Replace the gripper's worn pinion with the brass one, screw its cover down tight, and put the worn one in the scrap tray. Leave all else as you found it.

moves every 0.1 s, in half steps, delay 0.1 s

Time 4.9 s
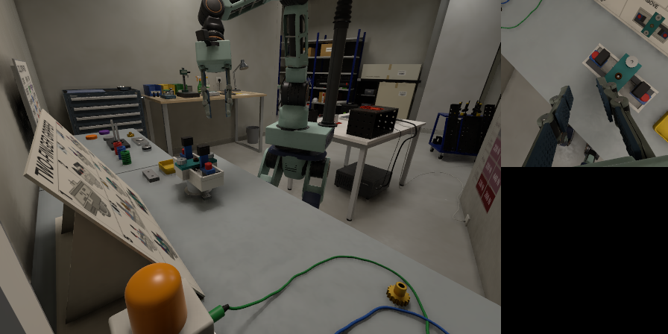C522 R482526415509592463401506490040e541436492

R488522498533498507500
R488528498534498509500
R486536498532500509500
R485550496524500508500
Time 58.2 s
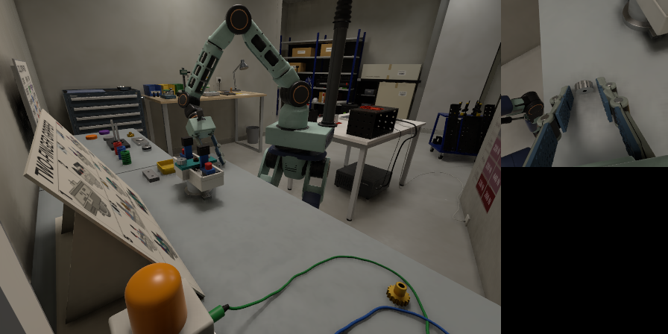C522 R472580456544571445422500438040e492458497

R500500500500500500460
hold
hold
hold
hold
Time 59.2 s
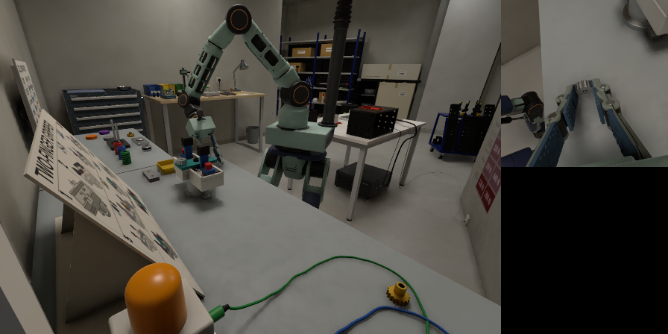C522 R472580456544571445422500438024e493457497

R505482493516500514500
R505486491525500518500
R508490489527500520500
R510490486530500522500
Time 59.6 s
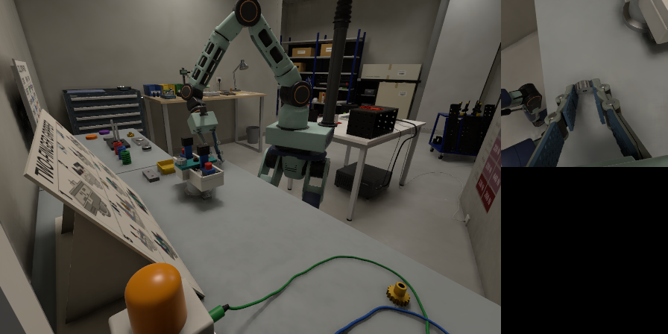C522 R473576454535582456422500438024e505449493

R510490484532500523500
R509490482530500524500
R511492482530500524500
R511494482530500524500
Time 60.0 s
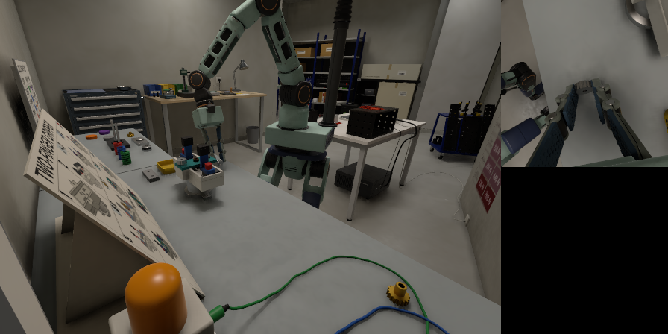C522 R476575450519595476421500438024e520443487

R511494480530500524500
R513496478530500524500
R513498478530500524500
R511500480530500524500
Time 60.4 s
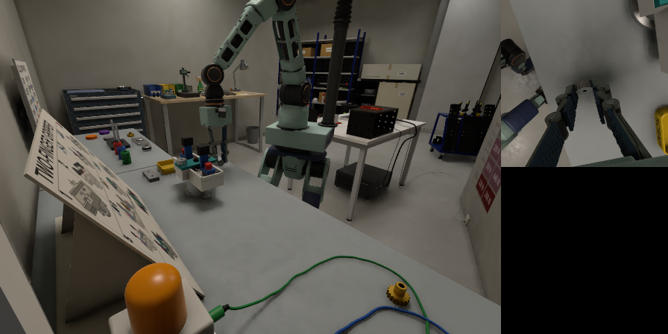C522 R478573446502600498422500438024e531442480

R511500480532500523500
R513502480530500524500
R513504480530500524500
R511504482530500524500
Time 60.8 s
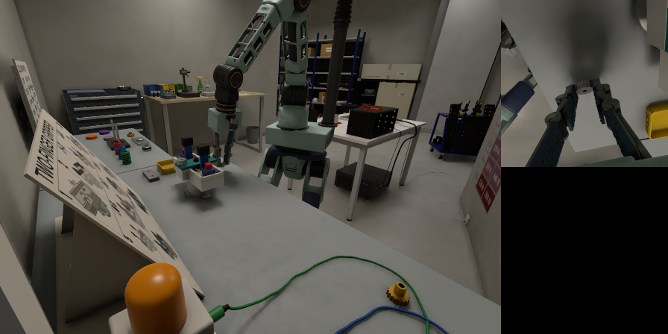C522 R481574442486597518422500438024e539445471

R511506482530500524500
R509508482530500524500
R510510484530500524500
R508510487528500522500
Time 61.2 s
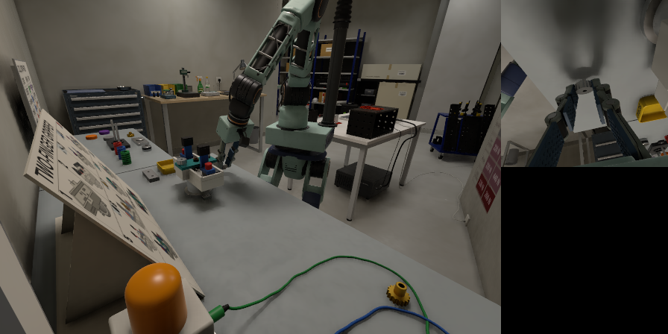C522 R483575438470587538422500438024e549453456

R506510489525500520500
R505510491521500515500
R505512495514500510500
R504516499
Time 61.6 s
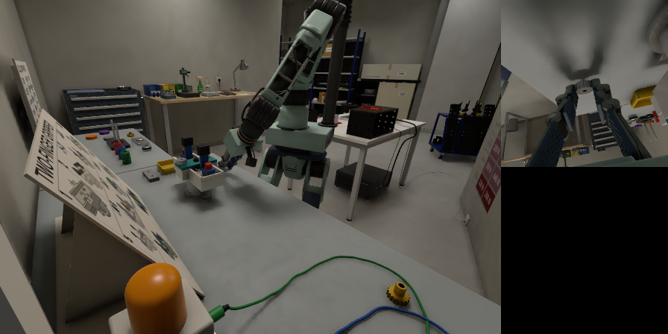C522 R484577435457572555422500438024e558467443

hold
R500504500
hold
hold
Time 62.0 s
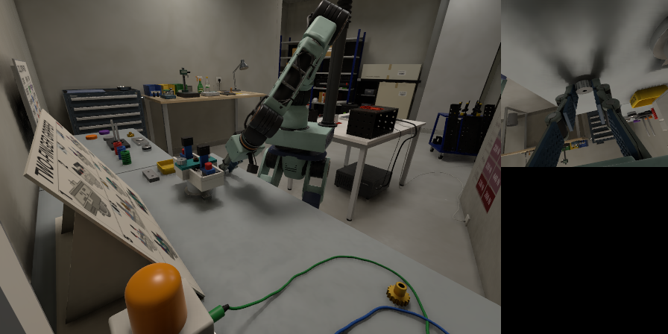C522 R485579435456571555421500438024e559468442

hold
R500500500
R500502500
R500504500
R500504498
hold
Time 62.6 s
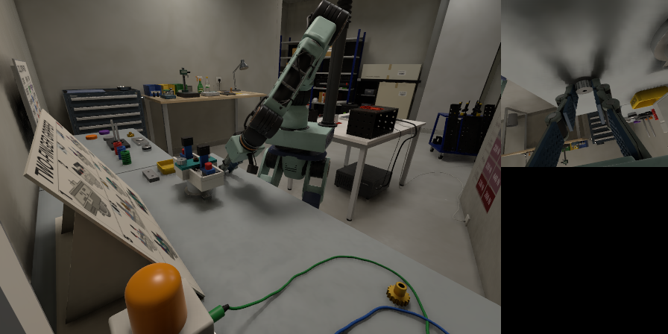C522 R485580435457571555421500438024e559469442

R500502500
R500504502
R500500500
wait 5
R500500502500500500514
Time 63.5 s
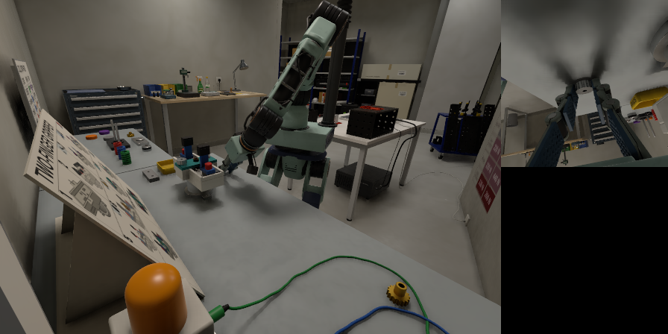C522 R485580435457571555421500438024e559469442

R500500502500500502513
hold
hold
R500498500
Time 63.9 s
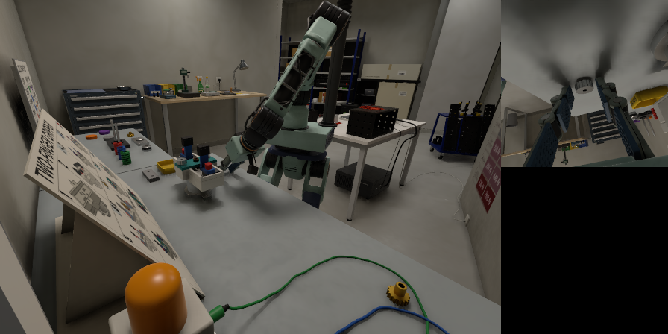C522 R485580435456571555421500438038e559469442

R500480500
R500458500498502498500
R502436500489510496500
R502422500483518495500
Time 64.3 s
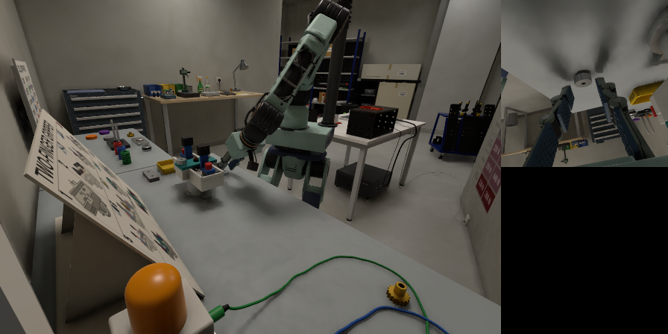C522 R485574435457572555421499439038e558463447

R500410500477522494500
R500410498475524494500
R499418494477524494500
R496426486477526494500
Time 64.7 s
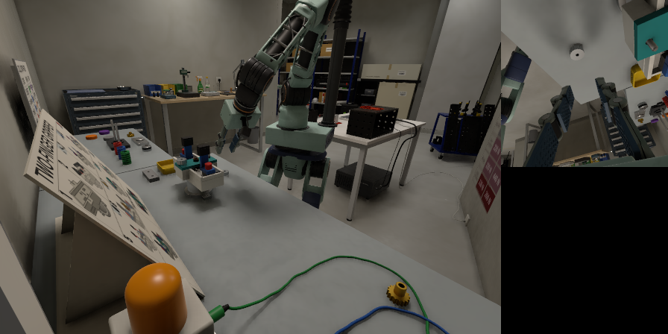C522 R485555435469583547412493454038e554450461

R490434475477526494500
R484446460476524492500
R472466438474524492500
R460488423477524494500
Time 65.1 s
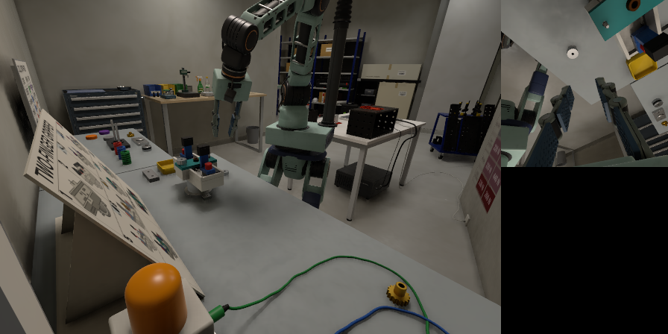C522 R483542430481591537405492470038e550446466

R449498419477524494500
R442502426475524494500
R437502437473524494500
R434504442473524494500
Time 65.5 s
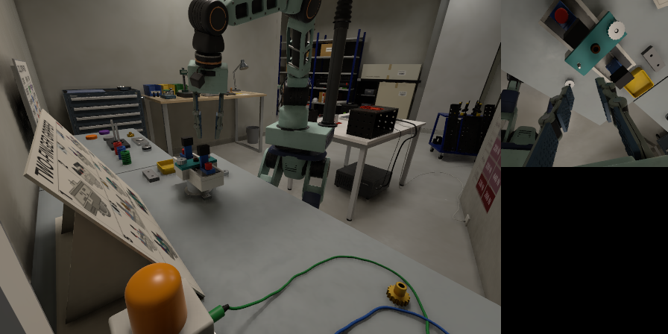C522 R471540412492598521401494492038e537455456

R439508449475522496500
R451512459477520496500
R467518473481516497500
R479524483488512498500
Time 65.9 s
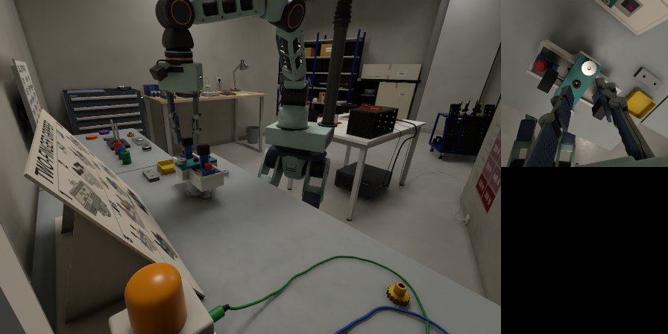C522 R461542402498600506400498507038e529460454

R491518491
hold
R500500500498500500500
hold
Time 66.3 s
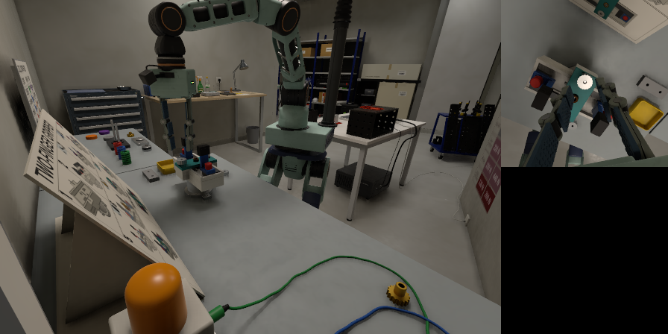C522 R458545400500600501401500512038e526461454

R500502500
R500516500
R500530500
R498534500
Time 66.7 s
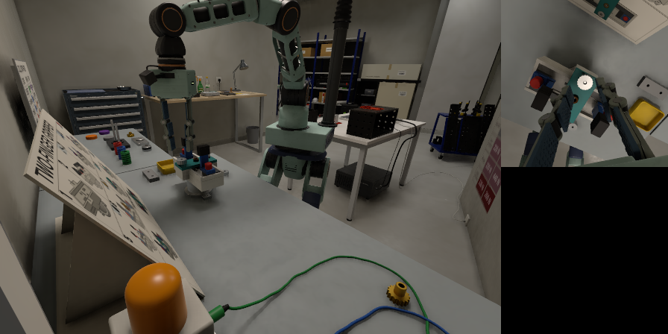C522 R458546400500600500401500513038e526461454

R498530500
R500528502
R500524500
R502516500
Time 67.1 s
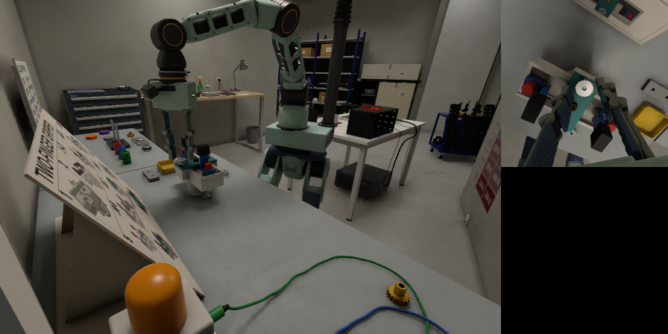C522 R458553400500600500401500513038e525463452

hold
hold
R500498500498500500462
hold
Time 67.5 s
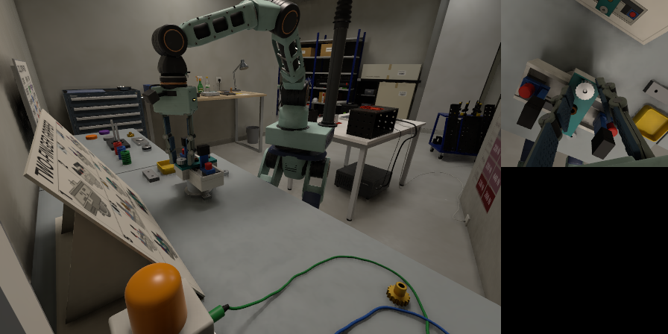C522 R458555400500600500401500513038e526463452

hold
hold
hold
hold
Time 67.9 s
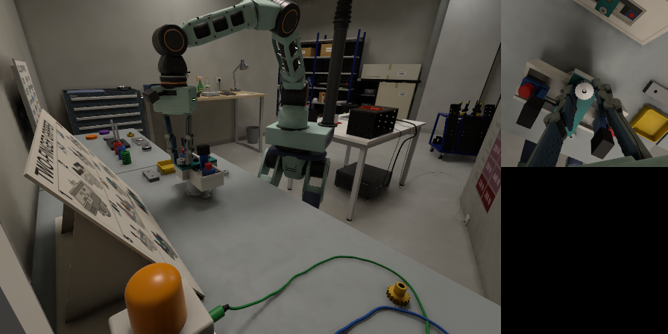C522 R458555400500600500401500513027e526463452

hold
hold
R500500498502454500500
R500500498502408500500
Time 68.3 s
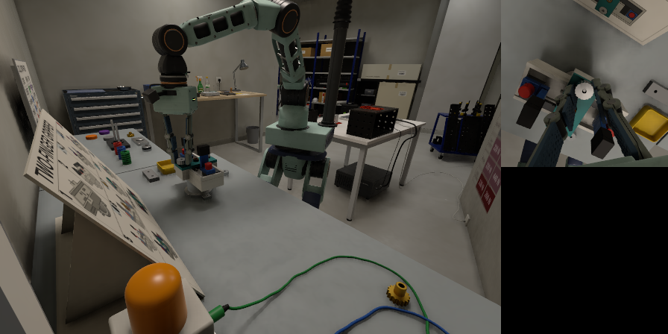C522 R458555400500600500400500509026e526463452

R500500500500390500500
R502500500498394500500
R502500500500392500500
R502500500500392500500
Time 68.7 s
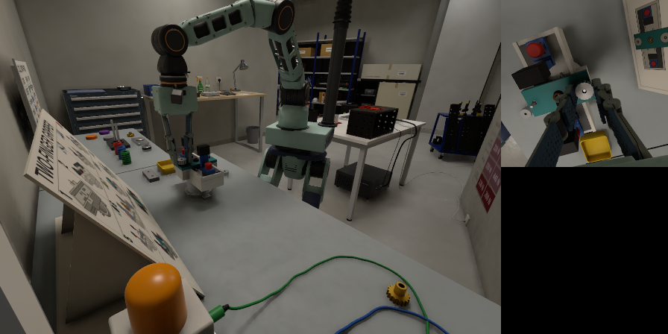C522 R458555400499600500431500428026e521461456

R502500500500390500500
R502500500500390498500
R502500500502390498500
R502500500502392500500
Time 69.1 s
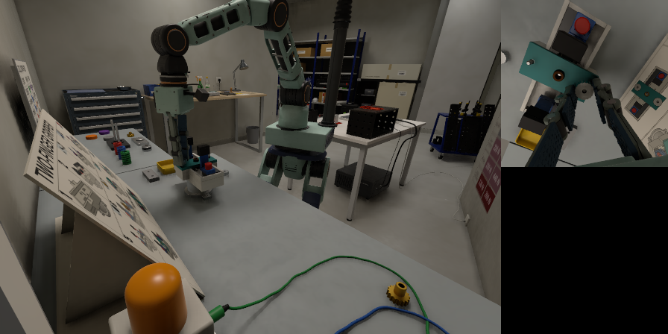C522 R458555400499600500496500400026e518460459

R502500500502390500500
R502500500502392500500
R502500502502394500500
R502500502502392500500
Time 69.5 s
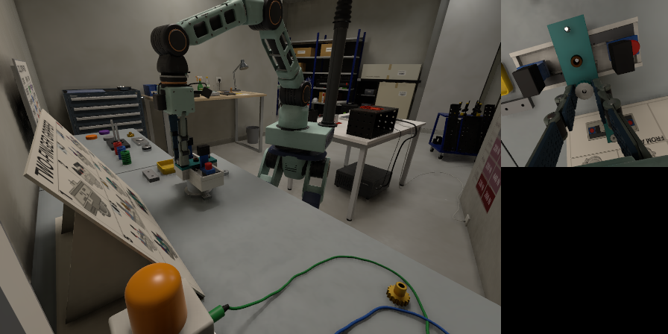C522 R458555400499600499576500436026e513459464

R502500502502390500500
R502502502502390500500
R502502502502392500500
R502502502502390500500
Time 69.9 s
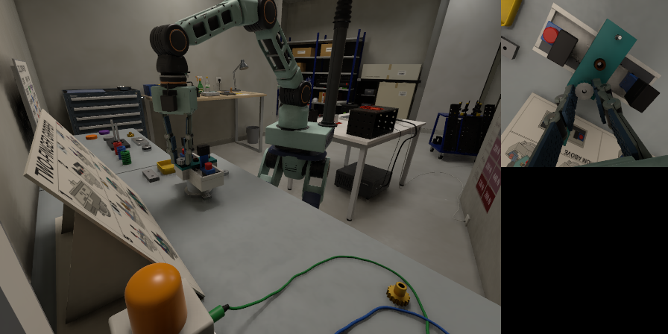C522 R458555400500600499600500502026e510459466

R502502502502390500500
R502502502502392500500
R502502502500392500500
R502502502500394500500
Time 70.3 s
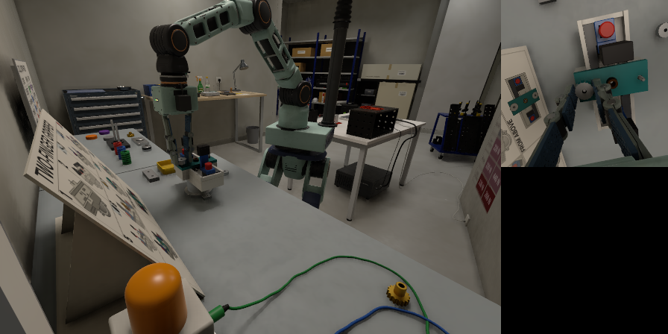C522 R458555400499600500567501574026e506459469

R502502500502392500500
R500502500502390498500
R500502500502390498500
R502502500500398498500
